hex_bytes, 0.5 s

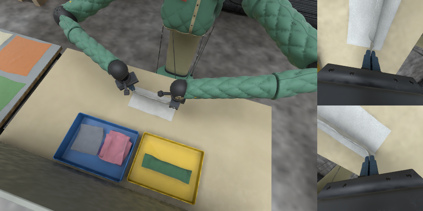R -127 756 434, 18 98 10, -89 21 -41, 2. L 120 755 339, 3 99 12, 32 -12 94, 2. Base. Camera 847, 3 92 40, 100 -4 0

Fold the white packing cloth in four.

6FC6E17327CB8DF7D5FFF80496471F87D7EE7FBFC8800800800
